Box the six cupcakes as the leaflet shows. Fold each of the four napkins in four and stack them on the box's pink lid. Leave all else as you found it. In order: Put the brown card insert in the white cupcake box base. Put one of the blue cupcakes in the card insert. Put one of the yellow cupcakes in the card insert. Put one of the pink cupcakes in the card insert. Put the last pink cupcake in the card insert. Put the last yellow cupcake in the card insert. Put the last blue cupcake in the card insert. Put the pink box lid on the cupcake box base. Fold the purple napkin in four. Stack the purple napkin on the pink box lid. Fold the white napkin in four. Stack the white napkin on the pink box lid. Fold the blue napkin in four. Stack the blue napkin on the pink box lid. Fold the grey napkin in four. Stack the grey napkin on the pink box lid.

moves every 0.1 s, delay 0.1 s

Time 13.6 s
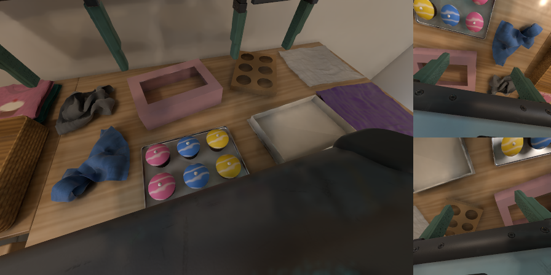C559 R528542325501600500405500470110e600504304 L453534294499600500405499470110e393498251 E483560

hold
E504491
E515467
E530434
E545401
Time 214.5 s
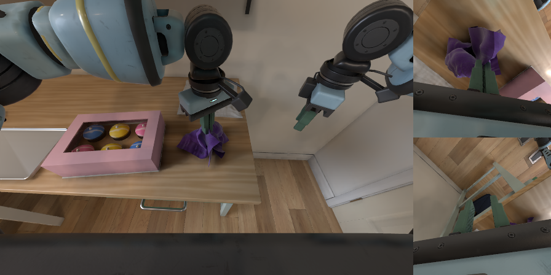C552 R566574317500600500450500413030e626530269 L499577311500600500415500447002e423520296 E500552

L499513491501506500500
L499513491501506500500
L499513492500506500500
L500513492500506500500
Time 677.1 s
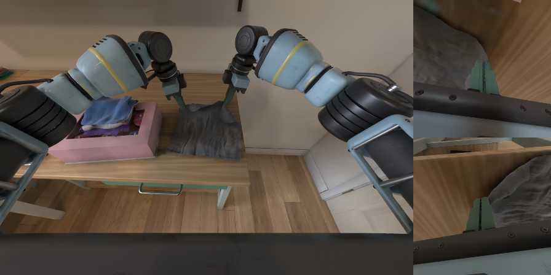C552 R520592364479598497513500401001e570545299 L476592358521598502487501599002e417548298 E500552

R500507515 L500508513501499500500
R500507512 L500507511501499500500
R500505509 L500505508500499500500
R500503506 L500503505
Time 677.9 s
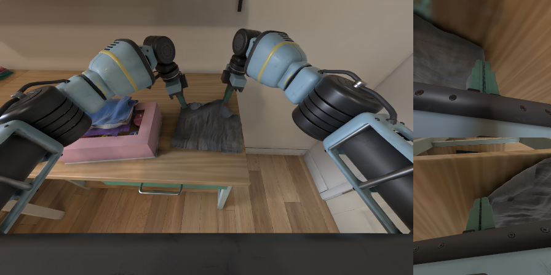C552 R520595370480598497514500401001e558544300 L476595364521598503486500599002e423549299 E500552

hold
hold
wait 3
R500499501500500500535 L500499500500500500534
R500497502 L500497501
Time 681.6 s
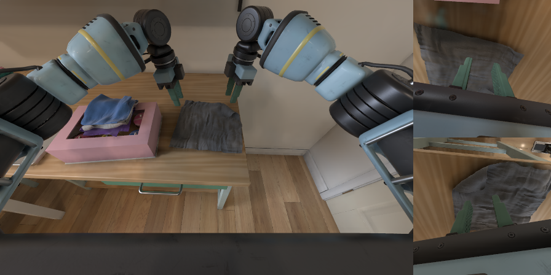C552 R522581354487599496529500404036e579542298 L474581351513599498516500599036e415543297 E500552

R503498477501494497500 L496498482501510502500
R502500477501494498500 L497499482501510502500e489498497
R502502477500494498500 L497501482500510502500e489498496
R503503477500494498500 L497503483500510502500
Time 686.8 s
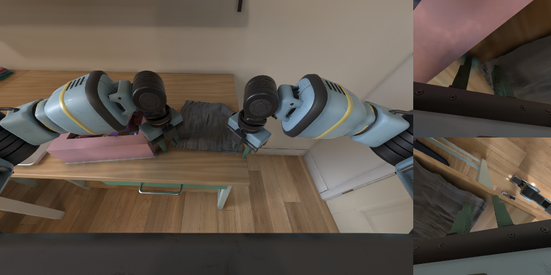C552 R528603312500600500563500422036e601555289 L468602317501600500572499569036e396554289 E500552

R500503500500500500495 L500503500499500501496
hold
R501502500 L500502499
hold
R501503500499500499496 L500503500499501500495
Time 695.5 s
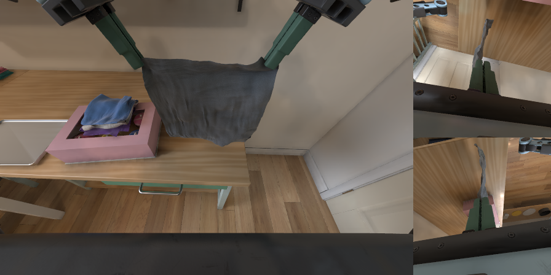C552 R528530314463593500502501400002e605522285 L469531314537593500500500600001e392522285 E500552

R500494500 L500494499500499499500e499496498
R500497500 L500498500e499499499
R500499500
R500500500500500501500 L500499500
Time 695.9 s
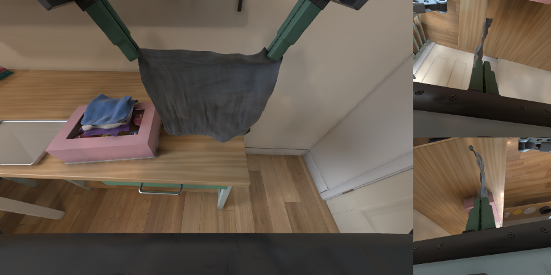C552 R528528314463593501501501400002e604521285 L469528314538593500499500600001e392521284 E500552

hold
hold
hold
hold
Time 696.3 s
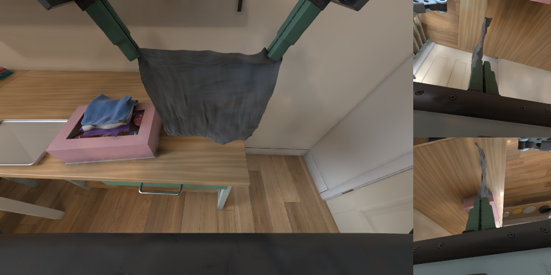C552 R528528314462593500501501400002e605522285 L469528314538593500499500600001e392521284 E500552

hold
hold
hold
hold
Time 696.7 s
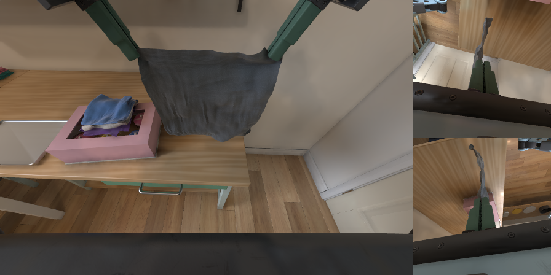C552 R528528314462593500501501400002e605522285 L469528314538593500499500600001e392521284 E500552

hold
hold
hold
hold
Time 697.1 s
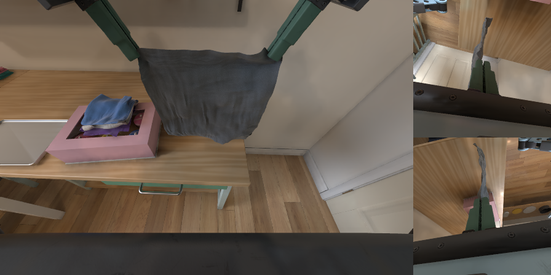C552 R528528314462593500501501400002e605522285 L469528314538593500499500600001e392521284 E500552

hold
hold
hold
hold
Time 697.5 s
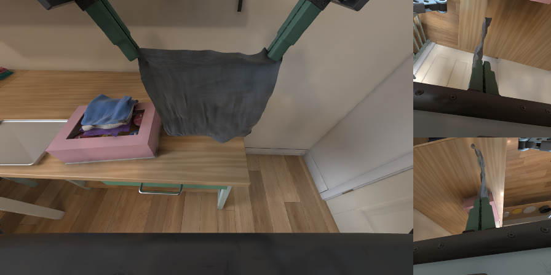C552 R528528314462593500501501400002e605522285 L469528314538593500499500600001e392521284 E500552

hold
hold
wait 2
R500501498 L500501498
R500502497500500499500 L500503496
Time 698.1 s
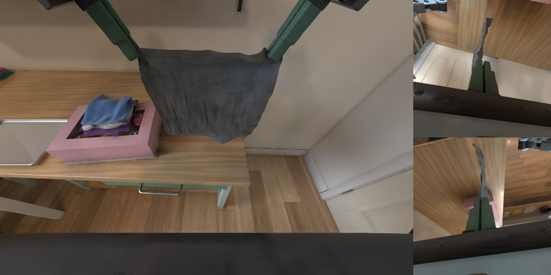C552 R528528314462593500501501400002e605522285 L469528314538593500499500600001e392521284 E500552

R499505494 L499505494500500501500
R498507491499500499500 L498507491
R498509488499501498500 L497509488500500502500
R497510487 L497510487500500502500
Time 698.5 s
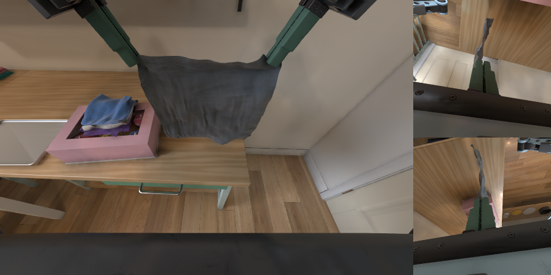C552 R527531311464593500501500400002e606523285 L468531311537593501499500600001e390523283 E500552

R497511486500500498500 L498510486500500502500
R498510486 L498510487499500502500
R498510487499500498500 L498510487499500502500
R497511488499500498500 L497511487500500502500
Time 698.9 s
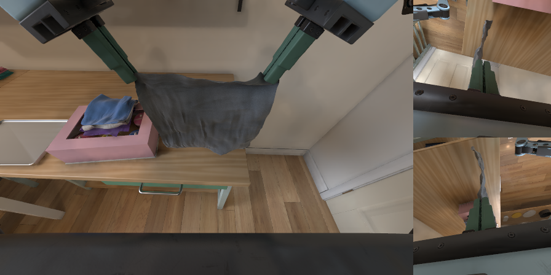C552 R526535305466594500500500400002e607524284 L467535305534594500499500600001e387524282 E500552

R497513489500500498500 L497512488500500502500
R498514491500500498500 L498513491500500502500
R499515494500500498500 L499515495500500502500
R499517498e503505499 L499517499500500502500
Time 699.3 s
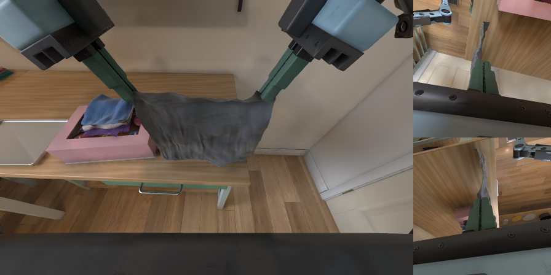C552 R525541300469595500500500400002e608526284 L466541300531595500500500600001e385527281 E500552

R499517502500500498500e502505500 L499517502500500502500e498504499
R500516506e500505501 L500516505500500502500
R500514509500500498500 L500514509
R500512512500500498500 L500513512500500502500
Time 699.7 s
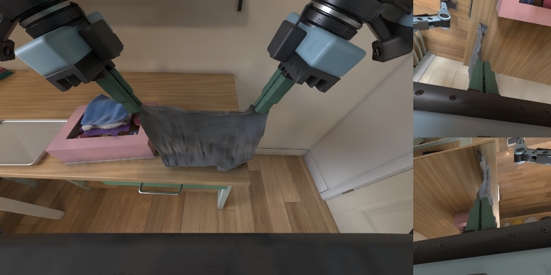C552 R525548302472596499501500400002e608529285 L466548301528596500500500600001e384529281 E500552

R500509514500500498500 L500509515
R500506516 L500506516500500502500
R500505517500501498500 L500505516500500502500
R500504517 L500504517500500502500
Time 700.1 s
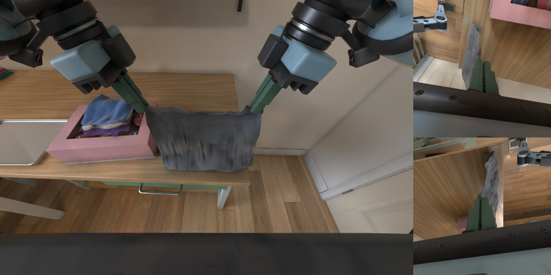C552 R525552308474597499501499400002e606530286 L466552308525597500500500600001e387531283 E500552

R500504517501500498500 L500504517
R500504517 L500504517500499501500
R499503517500500498500 L500503517500499502500
R499503517 L500503517500500502500
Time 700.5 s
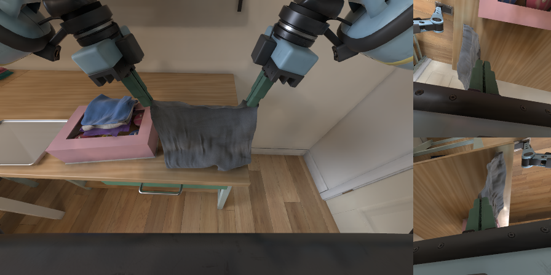C552 R525554315477597500500500400002e602531288 L466553315523597500499500600001e390531285 E500552

R500503517500500499500 L500504517501500502500
R501503517500500498500 L500504516
R500503517 L500503516500500501500
R499503517501500499500 L499503517500500502500
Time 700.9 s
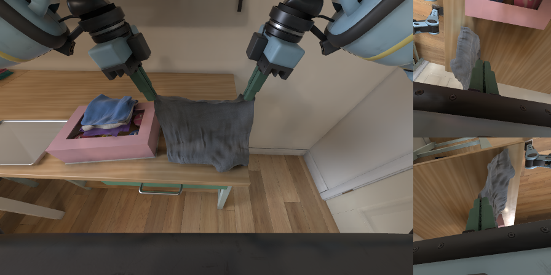C552 R525555323479598499501499400002e599531290 L466555323521598500500500600001e394531288 E500552

R500504517501500499500 L500503517
R500503516500501498500 L500503517e509496505
R500503515 L500503515500500501500
R500502513 L499502512500500502500
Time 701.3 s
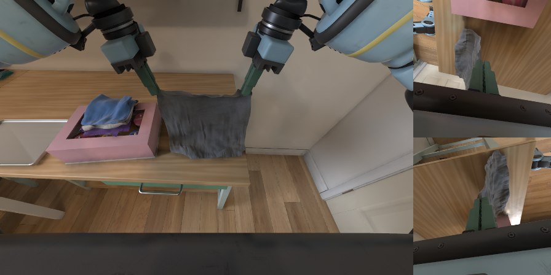C552 R525556330481598499500499400002e595531292 L466556330519598500500500600001e397531289 E500552

R500502509500500499500 L500502508
R500501505 L501501506
R500500502 L500500503
hold
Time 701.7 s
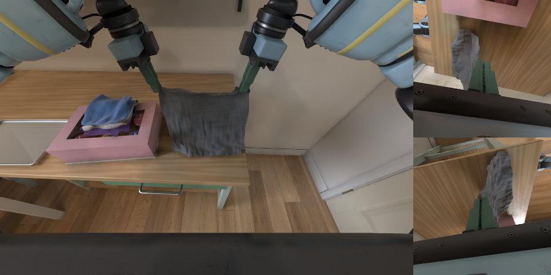C552 R525557334482598499500499400002e593531293 L466557334517599500500500600001e399531290 E500552

hold
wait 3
R500500501 L500501501
R500501503 L500502503
R499503506 L500503505
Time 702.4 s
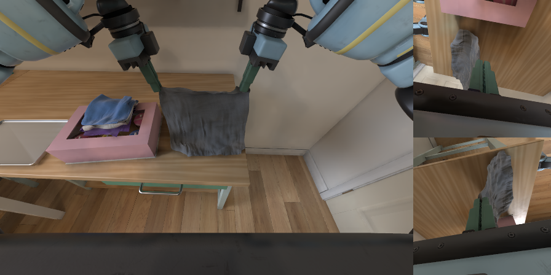C552 R525557334482598499500499400002e593531293 L466557334517598500500500600001e399531291 E500552

R499505508501500499500e497498501 L500505507
R500506509 L500506509500500501500
R500506510500500499500 L500507510
R500506511500500499500 L500506511501499501500
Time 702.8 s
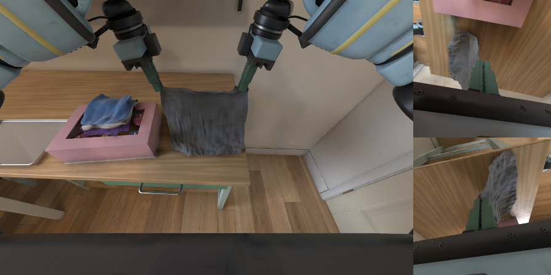C552 R525559338484599500500500400002e591530294 L466559338516599500500500600001e401531292 E500552

R500507511 L499507511
R500506511501500499500 L500507511500500501500
R500506512 L500507511
R500506512500500499500 L500506511500500501500
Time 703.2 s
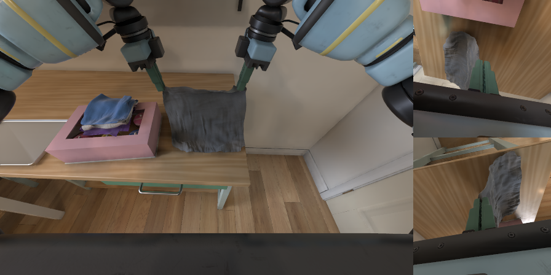C552 R525562343485599500501500400002e588531295 L466562343515599500500500600001e404532293 E500552

R499506511500500499500 L500505511
R499505512501500499500 L500505511501499501500
R500504512502500499500 L500505512
R500503512 L500504512501500501500
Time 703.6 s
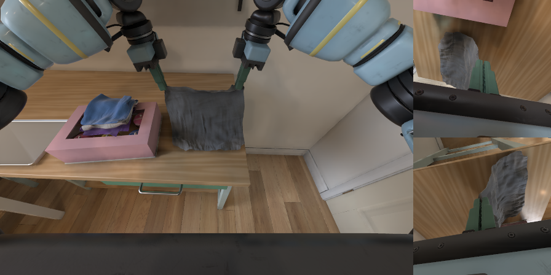C552 R524564348486599501501501400002e585532296 L466564348514599501499499600001e407533294 E500552

R500503513502500499500 L500503512502500501500e506497502
R500503513 L500503513e507497502
R500502513502501499500 L499502513502500501500e507496502
R500502513502501499500 L500502513502500501500e509498503
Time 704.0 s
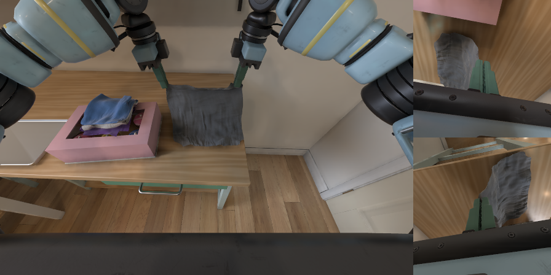C552 R525565354488599504501504400002e581531297 L465565353513599503499497600001e411532295 E500552

R500503513502500499500 L500503512502500501500e508500503
R500500513e490495502 L500501512
R500503512501500499500 L500503512501500501500e510500502
R499500512502500499500 L500500512502499501500
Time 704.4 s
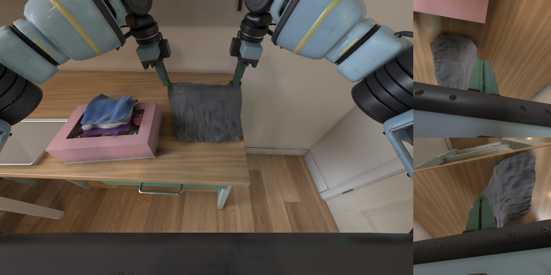C552 R524567360489599506501506400002e577531298 L466567360512599506500494600001e415532297 E500552

R500506510 L500506509501499501500
R500500507502500500500 L500501507
R500499504 L500500504501500500500
L500500502
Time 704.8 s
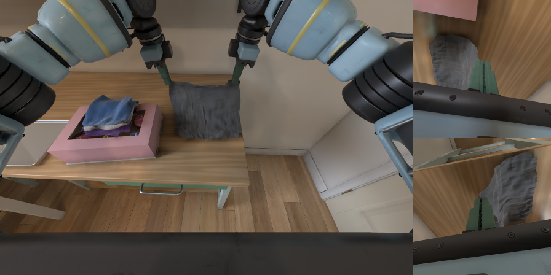C552 R524568363489599508501508400002e574532298 L465568363511599507499493600001e417533297 E500552

hold
hold
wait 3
R500502500 L500501500
R500503501499500499500 L500503500499500501500
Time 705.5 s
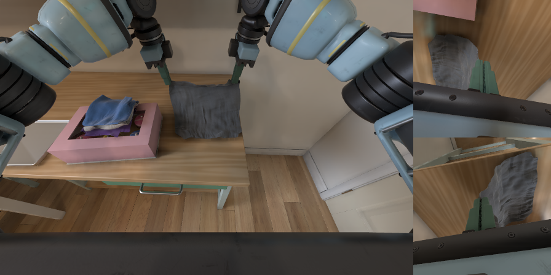C552 R524568363489599508501508400002e574532298 L465569363511599508499493600001e417533297 E500552

R500506501 L500506500
R500508501499501499500 L500509501499500501500
R501511501499501498500 L500511501499500502500
R500511501498500498500 L500512500499500502500
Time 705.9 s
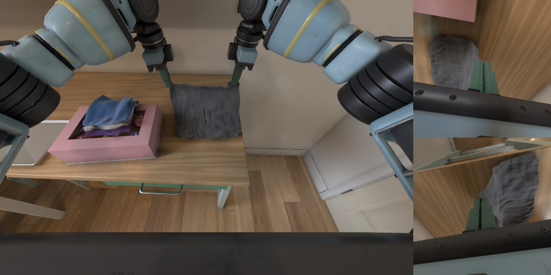C552 R525572364492599506500506400002e573533299 L466572363509599506499494600001e419534298 E500552

R500512501498500498500 L500512500498500502500
R500512500499500498500 L500510500498500502500
R501507497500500497500 L500505496500500503500
R501500493502501496500 L500500492503500504500
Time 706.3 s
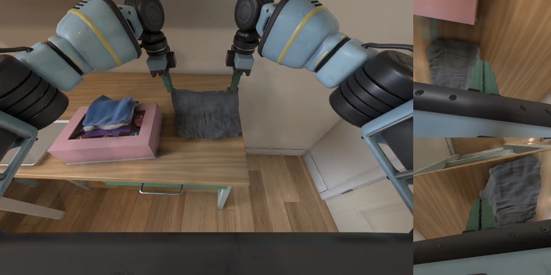C552 R525576363495600504501504400002e571535299 L466576362505600504500496600001e419536298 E500552

R500498491504501497500 L499499490504500504500
R500501491505500498500 L499501490505499503500
R501505492504500499500 L501505491505499503500
R501507492504500500500 L500507492504499503500
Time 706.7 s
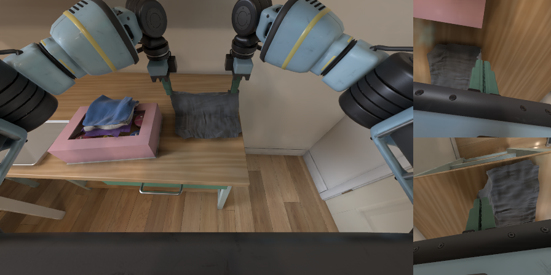C552 R525577360499599511501511401002e577536298 L466577358500599512499488599001e414537297 E500552

R500507492504500500500 L500508492504500502500
R500507492504500500500 L500507492505500502500
R500508492505500499500 L500507492505499502500
R500508492505500499500 L500507492504499502500
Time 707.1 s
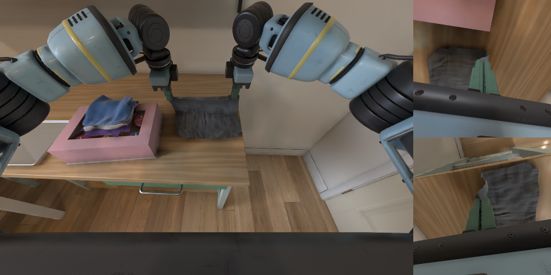C552 R525580356499598518501518402002e583538297 L466580354496598518499482598001e409538296 E500552

R501508492505501500500e512501497 L500508492504500502500e491500497
R501508492504501500500 L499508492505500502500
R500507492504500500500 L500507492505499502500
R500507492505500500500 L500507492505499502500
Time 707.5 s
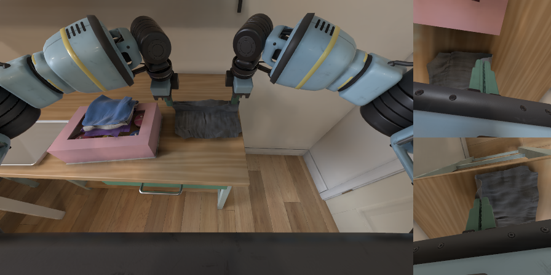C552 R525583352500597524500524403002e588539296 L466584351494597525499475597001e406539294 E500552

R501508492505500500500 L500508492504500502500
R500508492504500500500 L500508492504500502500
R500508492504500500500 L500507492505499503500
R500507492505500499500 L500507492505499503500
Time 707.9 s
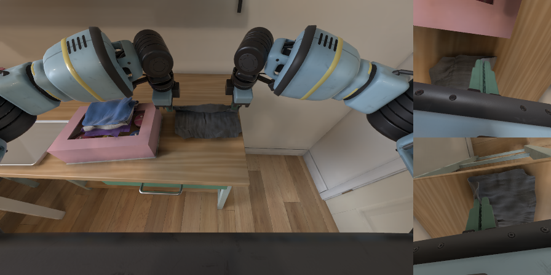C552 R525587349500595531500531405002e592541294 L466587347490594532500468595001e403540293 E500552

R501507493505500499500 L500508492504499502500
R500508493504500500500 L500508492504499502500
R500509492504500500500 L500508492505499502500
R500508492505500500500 L500507492505499502500
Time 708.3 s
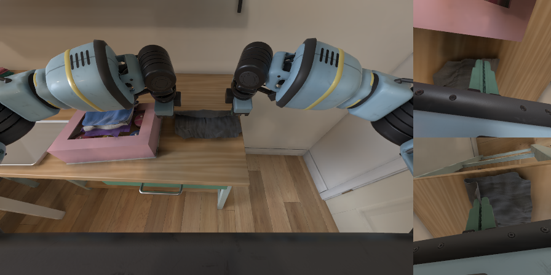C552 R525590345500593538501538407002e595543293 L466590343487592538500462592001e402542293 E500552

R500508492505500500500 L499508492505499502500
R500508492504500500500 L499508492504499502500
R500508493504500500500 L500508492504499502500
R501508493505500500500 L500507492505499502500
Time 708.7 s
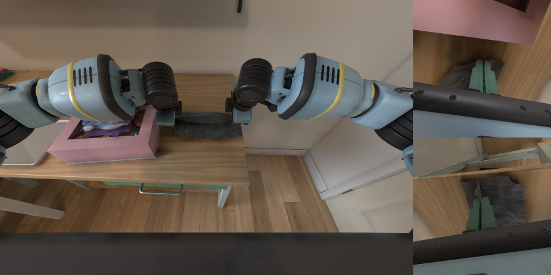C552 R525594342500590544501544410002e598545292 L465594340484588544500455590001e401543292 E500552

R501507492505500500500 L500507492505499502500
R500506491504500500500 L499506491504499502500
R500507491504500500500 L500506491504499502500
R500507491504500500500 L500507491504499501500
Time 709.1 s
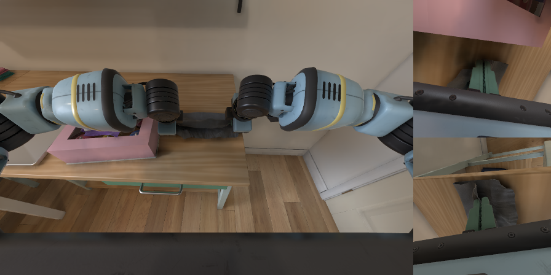C552 R525597338500586550501550414002e600548291 L465597336481585550500449586001e401545292 E500552

R501506490504500500500e503500498 L500506490504500500500
R501505490504500500500e503500498 L499505490504500500500
R500504492504500500500 L500504491503500500500
R501504493 L500504492503500500500
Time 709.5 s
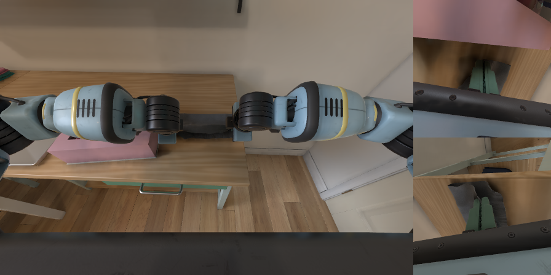C552 R525599334500583555501555417002e601549290 L465599331481582554500445583001e400547292 E500552

R501503495502501500500 L500502495
R500502497 L500502497501500501500
R500501498
hold
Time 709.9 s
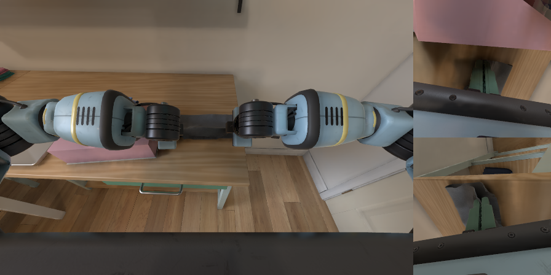C552 R525600333500582557500557418002e601550290 L465600330481581556500443582001e400548292 E500552

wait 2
R500499500500500500522 L500499499500500500522
R500498499 L500498499
R500497498 L500497498
R500496497 L500496497
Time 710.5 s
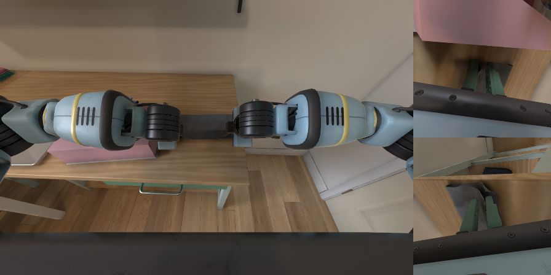C552 R525600332500582557500557418024e602549289 L465600329481581556500443582023e400548292 E500552

R500495496 L500495495
R500496494 L500495494e499494500
R500497493 L500496494
R500497493 L500497493
